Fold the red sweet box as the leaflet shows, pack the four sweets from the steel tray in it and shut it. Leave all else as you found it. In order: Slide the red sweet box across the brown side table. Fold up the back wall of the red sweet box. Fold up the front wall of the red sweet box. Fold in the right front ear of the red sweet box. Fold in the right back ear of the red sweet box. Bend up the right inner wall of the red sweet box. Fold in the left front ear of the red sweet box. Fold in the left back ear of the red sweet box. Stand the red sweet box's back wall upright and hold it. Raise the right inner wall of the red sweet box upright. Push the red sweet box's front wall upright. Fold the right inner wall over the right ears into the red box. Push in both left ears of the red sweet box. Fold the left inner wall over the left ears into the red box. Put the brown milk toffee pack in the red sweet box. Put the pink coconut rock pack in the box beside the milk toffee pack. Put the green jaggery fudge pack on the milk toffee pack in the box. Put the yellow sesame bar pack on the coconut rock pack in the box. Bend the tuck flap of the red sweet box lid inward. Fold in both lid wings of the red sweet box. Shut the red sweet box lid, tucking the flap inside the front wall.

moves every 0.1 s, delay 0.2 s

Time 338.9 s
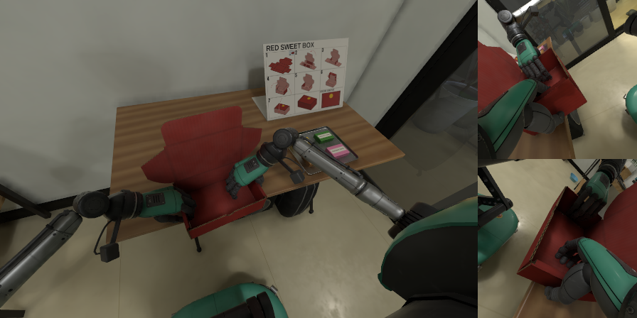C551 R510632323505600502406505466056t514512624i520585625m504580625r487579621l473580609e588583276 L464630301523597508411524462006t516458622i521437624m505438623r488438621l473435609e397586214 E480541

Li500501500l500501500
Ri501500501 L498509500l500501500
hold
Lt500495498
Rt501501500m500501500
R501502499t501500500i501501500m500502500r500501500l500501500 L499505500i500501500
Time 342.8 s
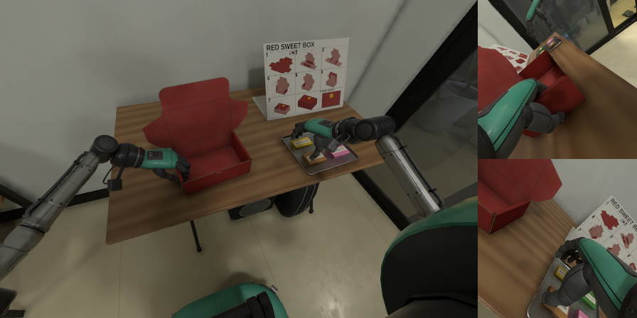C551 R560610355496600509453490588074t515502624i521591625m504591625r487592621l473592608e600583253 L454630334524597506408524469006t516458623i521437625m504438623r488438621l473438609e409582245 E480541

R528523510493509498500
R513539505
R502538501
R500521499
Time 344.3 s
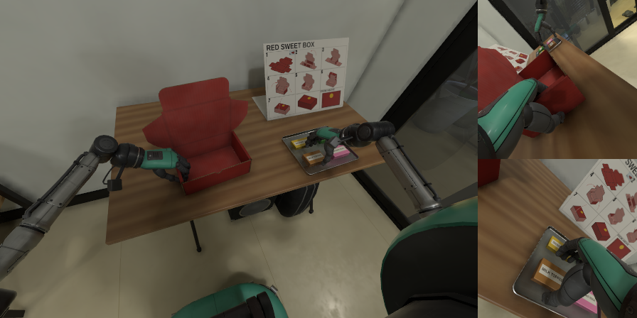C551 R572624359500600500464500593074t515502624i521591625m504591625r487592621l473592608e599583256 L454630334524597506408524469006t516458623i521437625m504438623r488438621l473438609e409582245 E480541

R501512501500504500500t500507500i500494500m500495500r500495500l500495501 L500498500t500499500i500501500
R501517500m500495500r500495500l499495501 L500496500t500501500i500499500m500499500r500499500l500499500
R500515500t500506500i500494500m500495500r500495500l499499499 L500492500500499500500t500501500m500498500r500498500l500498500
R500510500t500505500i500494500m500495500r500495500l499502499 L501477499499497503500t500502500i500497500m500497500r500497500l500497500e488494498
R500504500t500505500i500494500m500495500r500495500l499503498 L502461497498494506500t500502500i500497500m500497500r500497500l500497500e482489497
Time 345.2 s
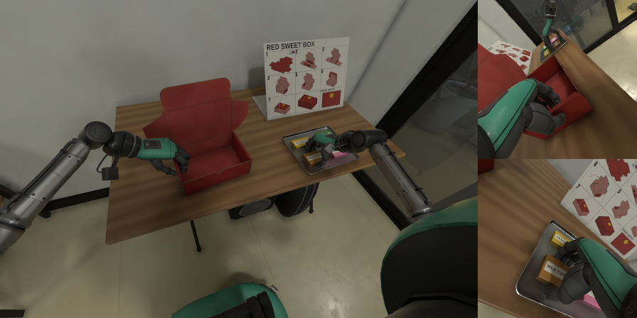C551 R573631359500600500467500595051t515514624i521579625m504580625r487581621l473582611e597585255 L455613333516599505410516460019t516465623i521431625m504432623r488433621l473431609e402577244 E480541

Rt500499500i500501500m500496500r500495500 Lt500505500i500501500m500501501r500498501
Ri501500500m500501500r501500500 Lt500503500
Rt500506500i500497500m499500500r500499500 Lm500501500
Rt501513499i500494500m500499500
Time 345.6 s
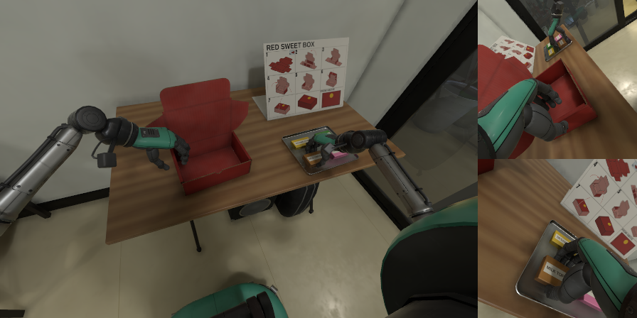C551 R573631359500600500467500595048t515514624i521577625m504576625r487577622l472590609e597585255 L455608332513599504411513457035t515477624i521428625m504427625r488427621l473425609e402576244 E480541

Rt501516498i499492499m500497499r500498500
Ll499500500
Rt500514498i500490498m500495499r500497499
R500488500 L497499498499496498500
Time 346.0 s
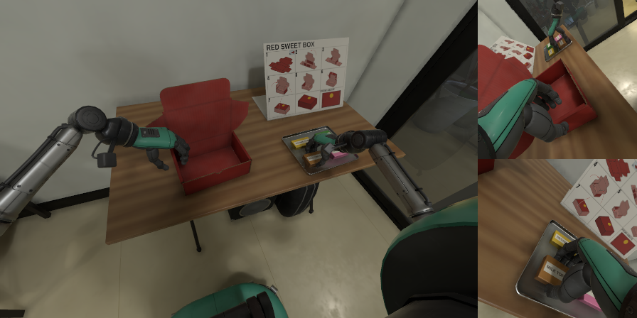C551 R573631359500600500467500595045t516516624i521576626m504577625r488577622l472590609e597585255 L455608332513599504411513457036t515478624i521428625m504428625r488427622l473425609e402576244 E480541

R499468500 L491496496497490495500
R488459500r500498500 L486494494496485492500
R469467500500498500500 L485494493496483491500
R454480500500496500500 L485495493496483491500
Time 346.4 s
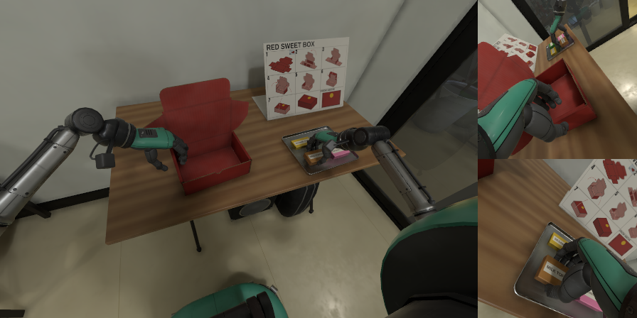C551 R572623359500600500468500595044t515516624i521575625m504576625r487576621l472590609e599583256 L453607331517599503415516449036t515479624i521428625m504428625r488427622l472425609e399577240 E480541

R449484502500496500500 L485495493495483491500
R448485502500496500500e485506521 L486494493495483491500
R448484501500496500500 L486494493496483491500
R448484500500496501500 L486494493496484491500
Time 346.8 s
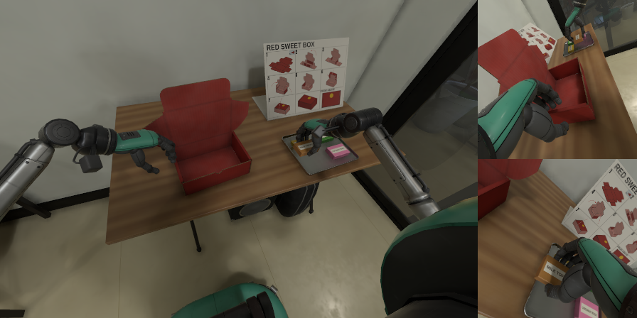C551 R555615360500600500463500593044t515516624i521575625m504576625r487576621l472590609e596584263 L448605328529596502433522430036t515479624i521428625m504428625r488427622l472425609e395579231 E480541

R448484501500496501500 L485494492495484491500
R448488498 L486494492495483491500
R448493493500498500500 L485495493496483491500
R448497489 L485495495496483491500
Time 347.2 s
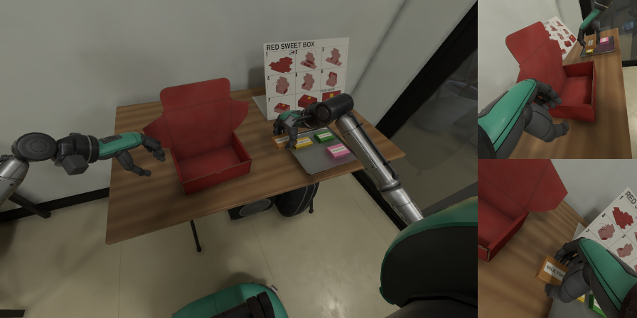C551 R534609360500600500458500591044t515516624i521575625m504576625r487576621l472590609e587586273 L442602326540592505454525415036t515479624i521428625m504428625r488427622l472425609e392579222 E480541

R448498487 L485495499496484491500
R448499487 L484495503496484491500
R448500487 L484495507497483490500
R448501486 L484495507497483490500e498499491
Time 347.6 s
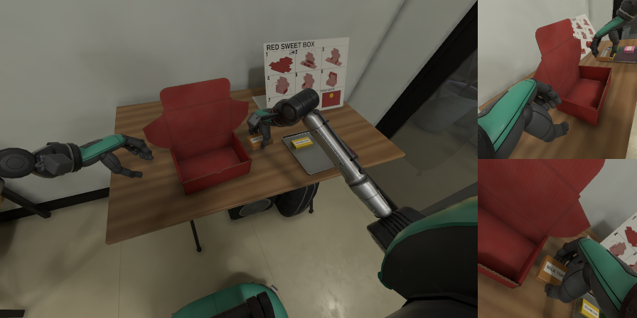C551 R512607356500600500457500590044t515516624i521575625m504576625r487576622l472590609e576590278 L437600325550586511478524405036t515479624i521428625m504428625r488427622l472425609e390579215 E480541

R449503484 L484495507497484490500e498499492
R450504482 L484495507497484491500
R451505481t499515498i500492499m500497500 L484495507497483491500
R451505480 L484495506498483490500
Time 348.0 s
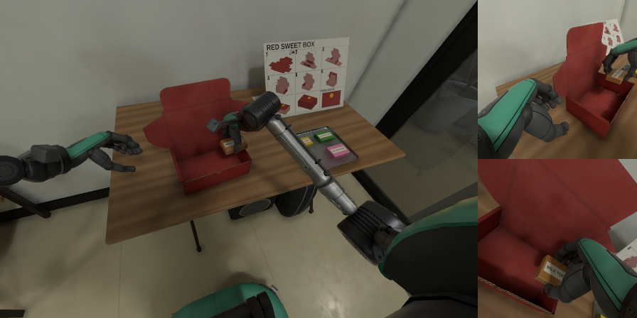C551 R492608350500600500457500590044t515516624i521575625m504576625r487576621l472590609e563592281 L430598328558579520504521402036t515479624i521428625m504428625r488427622l472425609e390579212 E480541

R451506480 L484495506498483490500
R461505484 L485495507497484490500
R479502491 L485494507497484490500
L485495507497483490500
